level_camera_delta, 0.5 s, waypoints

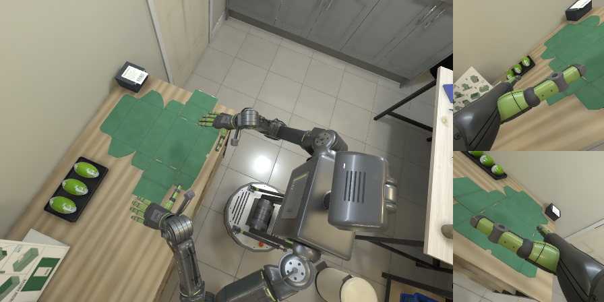R 48 901 391, 0 100 -1, -92 0 39, 96, tips 123 19 41, 27 146 94, 4 153 102, -18 145 97, -39 125 82. L -170 842 32, 0 100 0, 92 0 -39, 96, tips 123 -19 41, 27 -143 97, 4 -154 102, -17 -147 95, -39 -125 83. Base. Camera 1885, 8 94 32, 100 -9 0

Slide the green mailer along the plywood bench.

R496499493501500500500t500500500i500500500m500500500r500499500l500500500 L496502492501500500500t499501501i500500500r500499498l500500499 B500501501
